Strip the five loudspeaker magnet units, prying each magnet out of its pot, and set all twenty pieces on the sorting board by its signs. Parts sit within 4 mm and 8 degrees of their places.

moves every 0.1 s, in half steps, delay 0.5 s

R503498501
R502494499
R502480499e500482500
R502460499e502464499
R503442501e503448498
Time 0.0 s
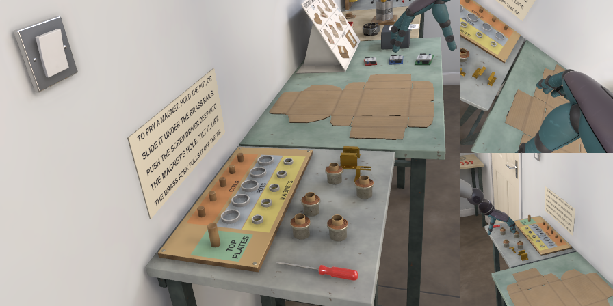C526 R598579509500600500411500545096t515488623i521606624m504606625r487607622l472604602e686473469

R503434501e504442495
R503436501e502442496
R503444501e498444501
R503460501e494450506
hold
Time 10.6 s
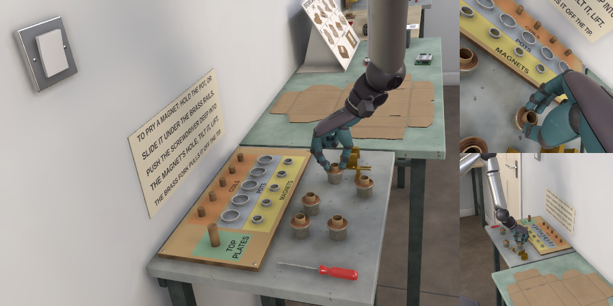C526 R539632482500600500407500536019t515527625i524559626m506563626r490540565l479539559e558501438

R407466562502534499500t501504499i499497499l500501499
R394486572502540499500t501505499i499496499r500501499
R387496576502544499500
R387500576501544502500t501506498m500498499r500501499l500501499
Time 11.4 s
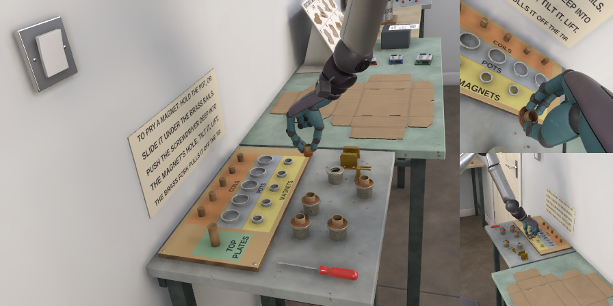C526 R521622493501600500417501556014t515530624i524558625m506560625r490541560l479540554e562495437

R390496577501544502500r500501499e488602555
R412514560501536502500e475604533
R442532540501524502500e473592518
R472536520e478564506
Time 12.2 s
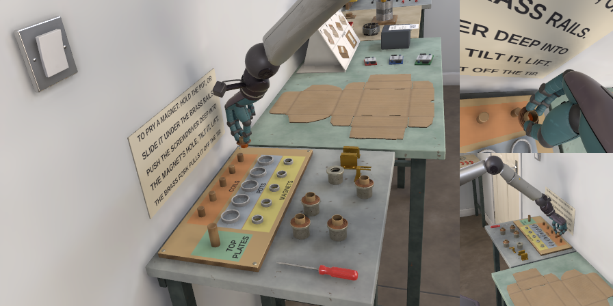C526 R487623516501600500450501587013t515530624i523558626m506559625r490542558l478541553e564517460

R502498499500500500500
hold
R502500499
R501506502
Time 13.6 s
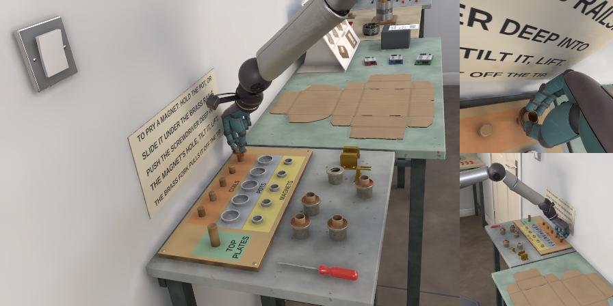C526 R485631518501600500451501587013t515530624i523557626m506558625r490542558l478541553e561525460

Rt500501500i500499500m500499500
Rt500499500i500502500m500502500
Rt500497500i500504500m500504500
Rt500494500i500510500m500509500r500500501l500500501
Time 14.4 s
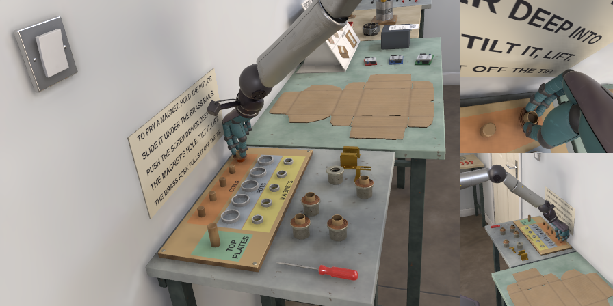C526 R485633518500600500451500587015t514527624i523557625m506559625r490542558l478541553e561526460

R507460496t500490500i500509501m500513501r500500502l500500502
R520438486500494500500t500492500i500507500m500511500
R552442466500482500500i500504500r500500502l501500501
R585460442500468500500t500499500
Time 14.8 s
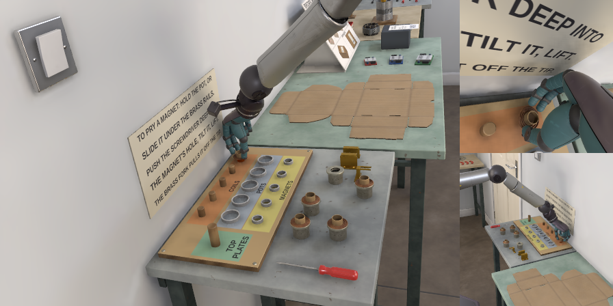C526 R485634518501600500451500587032t515522624i524571625m506567625r490541562l478540556e561526460

R604482429500462500500r500499501l501499501
R612494422497460499500r500499501
R617500422497458499500
R620498420497458499500
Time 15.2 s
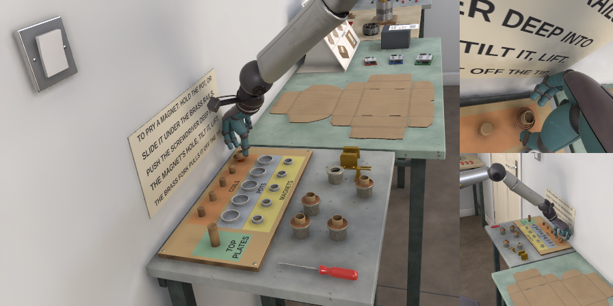C526 R487628517500600500450500587050t515514624i524580625m506579626r490541564l478540558e563518459

R625494420500456500500
R626490421500456500500
R625492424500456500500
R620496424498458501500
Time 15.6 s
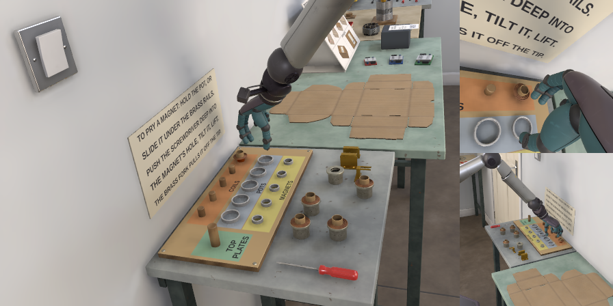C526 R502625506500600501434500575052t515513624i524580625m506580625r490541566l479539559e562503447

R604498432498462501500
R586498444498470501500
R554498465499480498500
R529498481
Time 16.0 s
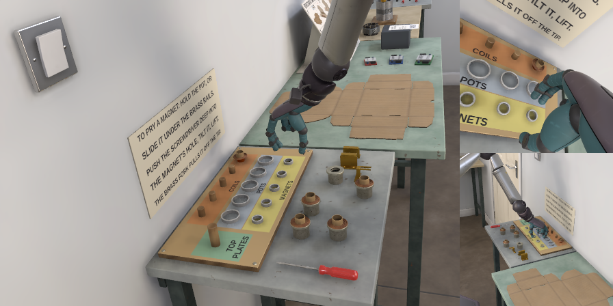C526 R521624493501600501417500556052t515513624i524580625m506580625r490540566l479539559e557498433

hold
hold
hold
R502526499
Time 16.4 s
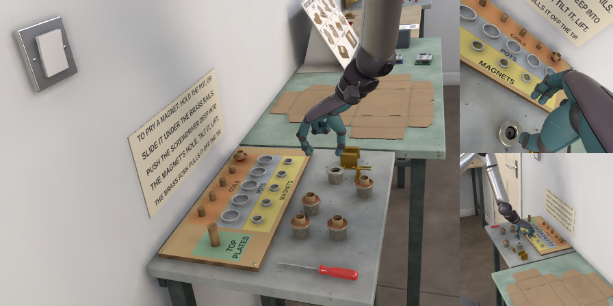C526 R536624484500600500408500540052t515513624i524580625m506580625r490540566l479539559e558496433

R502550499e472550511
R503564498
R502558499
R502538499
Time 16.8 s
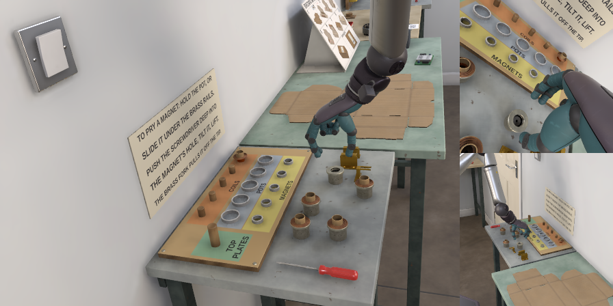C526 R540624481501600500407501536052t515513624i524580625m506580625r490540566l479539559e559495433

hold
hold
Rt500505500i500495500m500495500
R502500499
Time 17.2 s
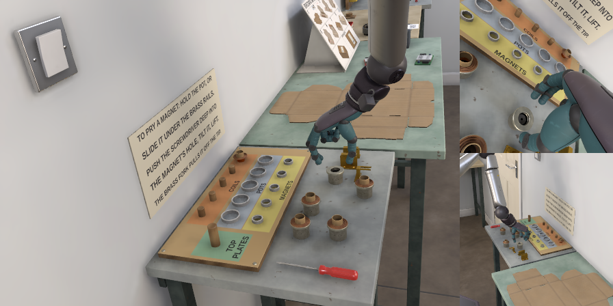C526 R540631481501600500407501536052t515513624i524580625m506580625r490540566l479539559e555503435

Rt500505500i500495500m500495500
Rt500504500i500495500m500495500
Rt500504500i500495500m500495500
Rt500504500i500495500m500495500
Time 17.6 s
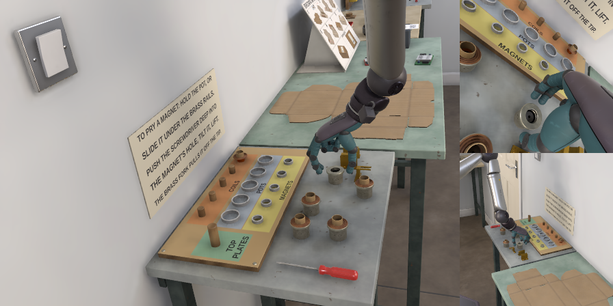C526 R540634481501600500407501536052t515513624i524580625m506580625r490540566l479539559e554505435

Rt500504500i500495500m500495500
Rt500499500i500500501m500495500
Rt500504499i500499499m500499499
Rt500509498i499497499m500498499r500500498l500500498
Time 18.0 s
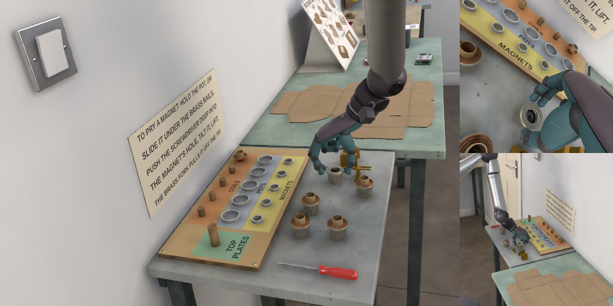C526 R540635481501600500407501536039t515519625i524574625m506573625r490540566l479539559e554505435

R503496501r500500497l501500497
R503478501t500507499
R498456497m500497499r500500497l501501497
R479436484r500500497
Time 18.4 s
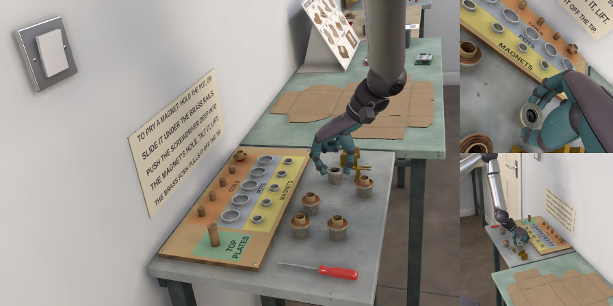C526 R540635481501600500407501536035t515520625i524571626m506569626r490540566l479539559e554505435

R455432466l500500498
R425448446r500501497l500500498e509452435
R405470430l500501498e495472427
R390488420t501507499i500496499e485490426
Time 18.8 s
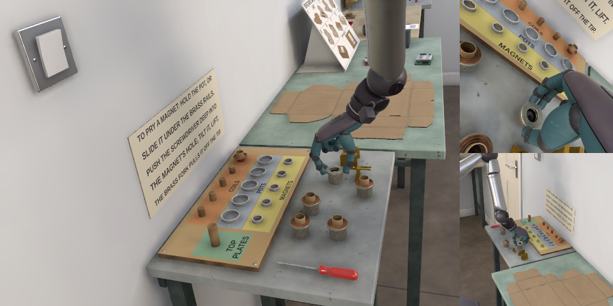C526 R540634481501600500407501536034t515522624i523571625m506570625r490540563l479539557e554505435

R385496416r500501498l500501499e484498431
R385498416m500496499e484504435
R385498416
R385500416t500508499r499501499l500500499
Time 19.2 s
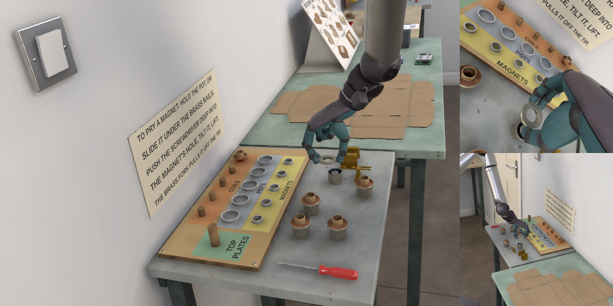C526 R532624476501600500407501536034t515521624i523571625m506570625r490541560l479540554e557494426

R386500418
R386500418
R386498418
R386498418
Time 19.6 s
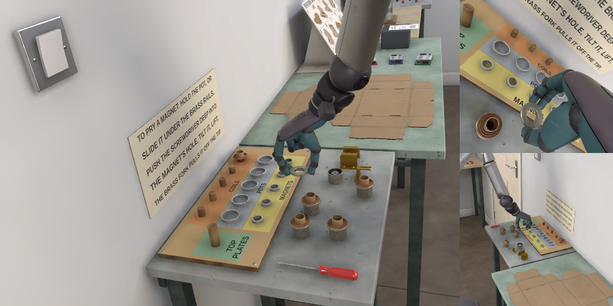C526 R516623464501600500407501536034t515521624i524571625m506570625r490542558l479541552e555494418

R387498419r500501499l500501499
R397502425
R412504435
R443504457
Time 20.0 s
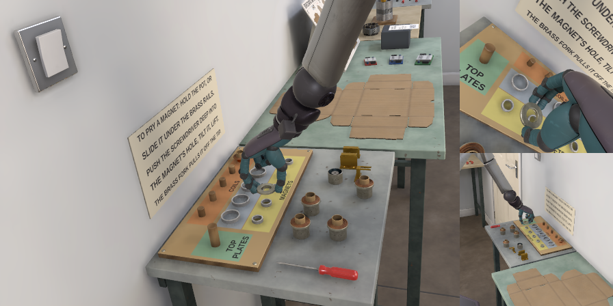C526 R497623451501600500407501536033t515521624i524571625m506570625r490543557l478541552e553496410

R471502477
hold
R500498500499500503500
hold
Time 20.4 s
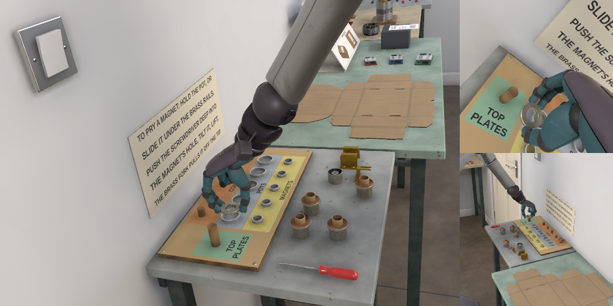C526 R477624436501600500407501536033t515521624i524571625m506570625r490543556l478542551e550501408

hold
hold
R504500502
R502502503
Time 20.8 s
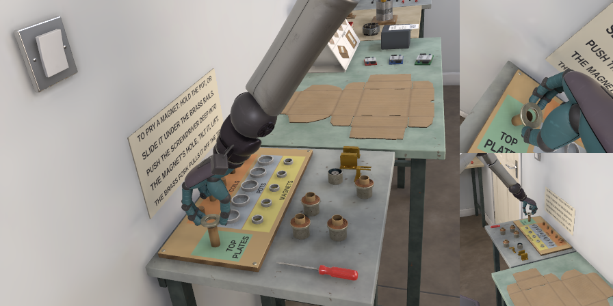C526 R471624432501600500407501536033t515521624i524571625m506570625r490543556l478542551e549502407

R502508503
R502516503
R502524503
R503532501
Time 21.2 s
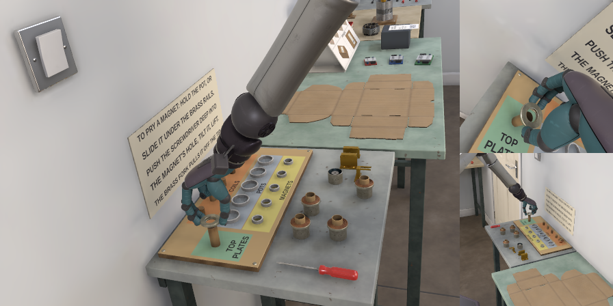C526 R471624432500600500407500536033t515521624i524571625m506570625r490543556l478542551e549503407

R503540501
R503544501t501509499
R503544501
R503540501
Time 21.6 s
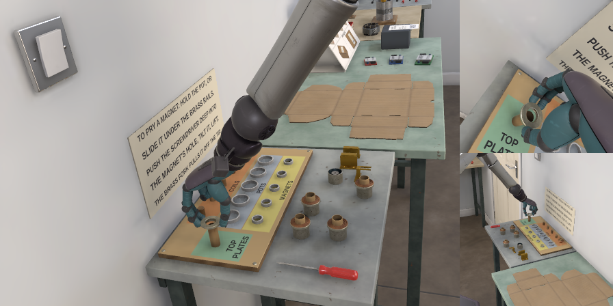C526 R471626433500600500407500536033t515521624i524571625m506570625r490543556l478542551e548504407

R503530501
hold
R503504501
hold
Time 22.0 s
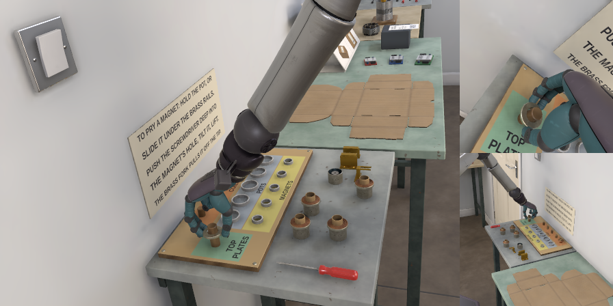C526 R471634433500600500407500536033t515522625i524570625m506569625r490543556l478542551e545510404

hold
Rt501504499i500498500m500498499
Rt499500500i500499500m500499500
Rt500498500i500502500m500502500
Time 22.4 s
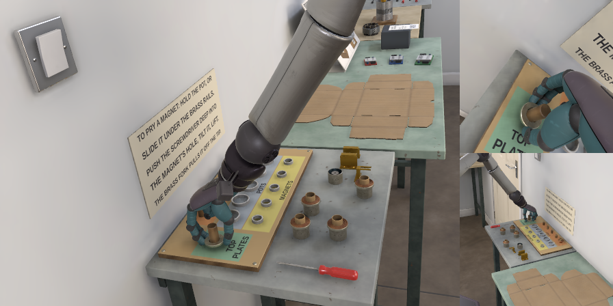C526 R471637433500600500407500536033t515521625i524570625m506569625r490543556l478542551e544513404

Rt500496500i500505500m500505500
Rt500494500i500508500m500509500r500499502l500499501
Rt500494500i500508500m500509500r500498506l501497503
Ri500507500m500507500r500499504l500499504
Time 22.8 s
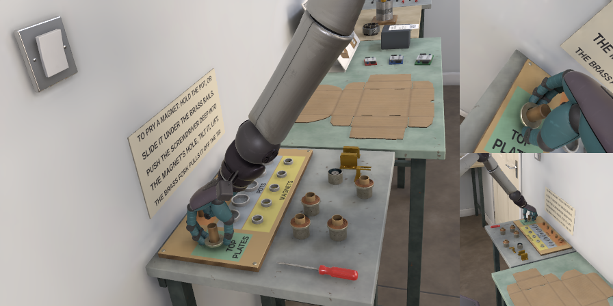C526 R471637433500600500407501536034t515521624i524570625m506569625r490543556l478542551e544513404

Rt500495500m500505500r500497504l501499506
R504488500i500503500r500498504l501499505
R504460500r500499505l501499504
R514432504t500504500i500492500m500491500
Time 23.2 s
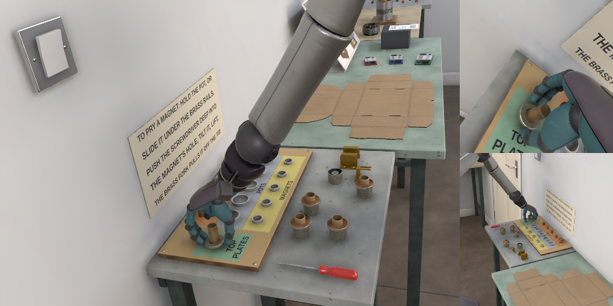C526 R471637433500600500407500536043t515518624i524577625m506576625r490542558l478541552e544513404

R535414512i500489500m500490500l500500501
R564424523i500493500m500494500l500500501
R594450536t500504500i500496500m500496500e533436490
R614474543t500503500i500498500e526456476
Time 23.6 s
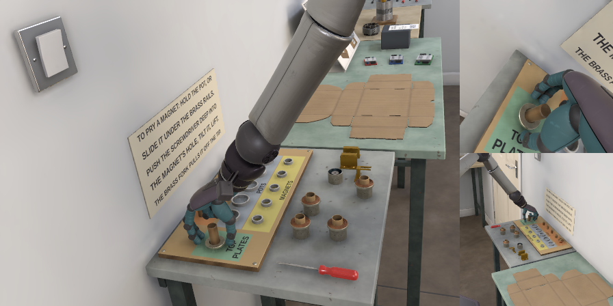C526 R471636433500600500407500536052t515514624i524581625m506581625r490540564l479539558e544512404

R628490547t500503500e518470471
R631494547e516476479
R632494549t500506499i499497500m500497500r500500498l501500498e513480490
R632494549t500501500i499500500m500499500r501500500l501500500e510484501
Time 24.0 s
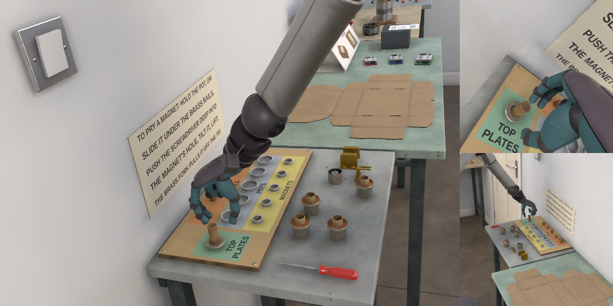C526 R479624436500600500407500536038t515519624i524572625m506572625r490540566l478539560e550500405

R632494549t500505499i500498499m500498499r500500499l500500499e509486511
R632496549t500499500i501501500m500502500r500500501l500500501e506490522
R630496550e505492529
R631496547t500498501i500502501e503496537
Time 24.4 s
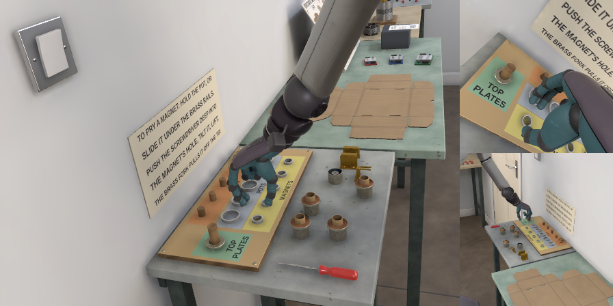C526 R499623443500600500407500536032t515523624i524570625m506570625r490540566l479539559e553495400

R631496547e501500546
R631496547e500502553
R626496548e500508560
R613496541
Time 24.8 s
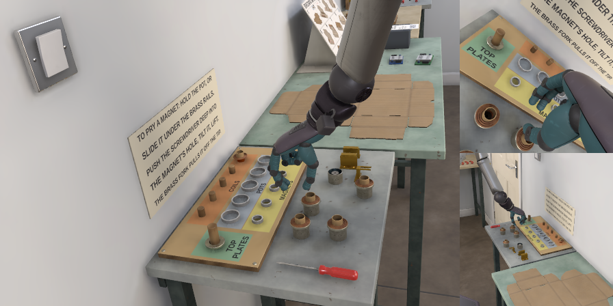C526 R519622451500600500407500536029t515525624i524569625m506570625r490540566l479539559e554493403

R591496534
R563498522
R535498512
hold
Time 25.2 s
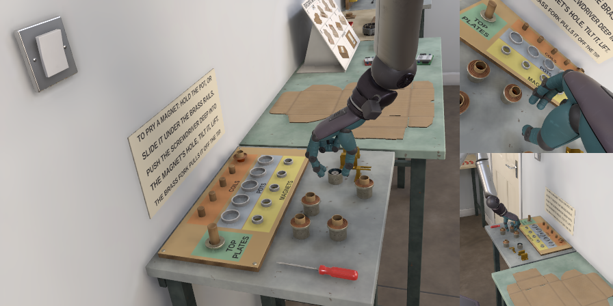C526 R540621459500600500407500536032t515524625i524571625m506570625r490540566l479539560e554494410

R505500501
hold
hold
R500524500
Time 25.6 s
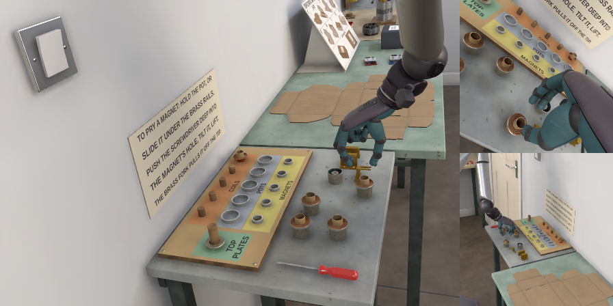C526 R552621463500600500407500536032t515524625i524571625m506570625r490540566l479539560e555495418

R499548498
R499564498
R500558500e466564513
R503538501
R503520501
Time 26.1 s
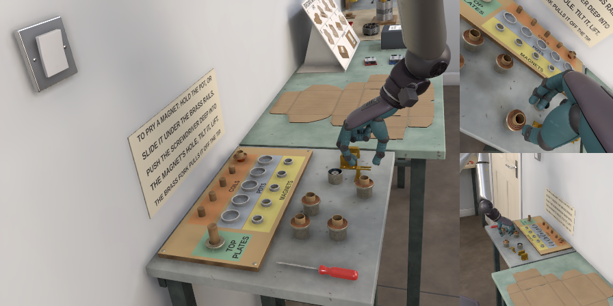C526 R552621463500600500407500536032t515524625i524571625m506570625r490540566l479539560e554495418

hold
Rt500506500i500495500m500496501
hold
Rt500506500i500495500m500495500
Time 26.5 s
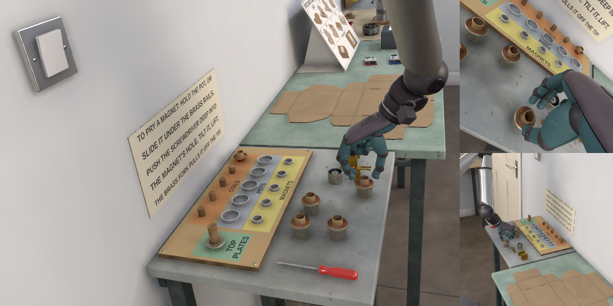C526 R552631463500600500407501536032t515524625i524571625m506570625r490540566l479539560e549505421

Rt500505500i500494500m500494500
Rt500504500m500494500
Rt500500499i500494500m500499500
Ri500494500m500500499
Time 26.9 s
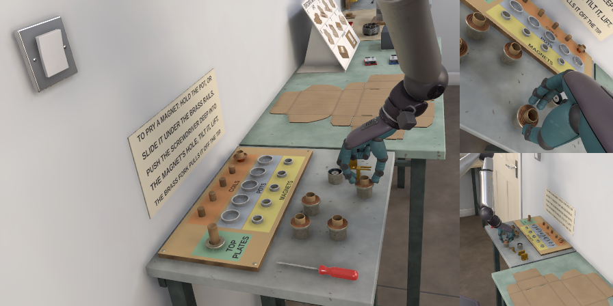C526 R552632463500600500407500536025t515527625i524567626m506568626r490540566l479539560e548506421

Rt500505499i500498499m500496498
Rt501510498i499496498m500494498r500500498l500500498
Rt501511498r500500497l501500497
R502496499t501509498i499497499
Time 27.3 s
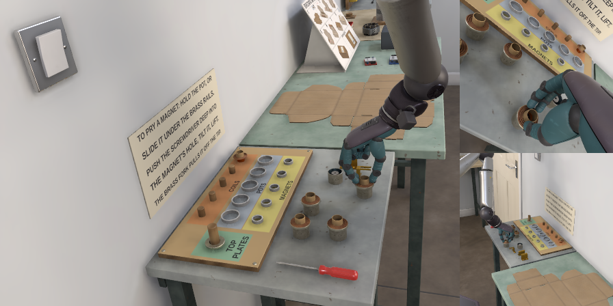C526 R552632463500600500407500536019t515529625i524562626m506565627r490540566l479539560e548506421

R502476499r500500497l501500497
R497454502r500500497
R472438516500508500500t500509498l500500498
R443438533500516500500r500501498l500501498
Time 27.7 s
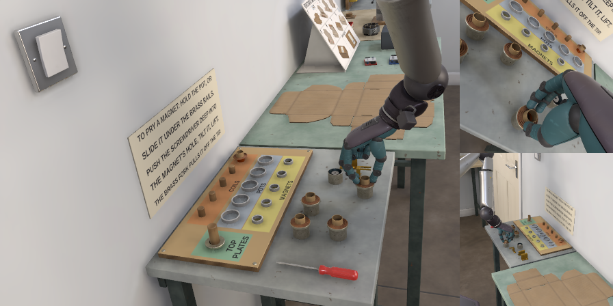C526 R552632463500600500407500536019t515529625i524562626m506565626r490540564l479539558e548506421

R408456553500526500500i499496499r500501498e526452476
R387476564500532500500t500510498e512478484
R376490569500534500500m500494498r500501498l500501499e501498495
R372496571500536500500l500501499
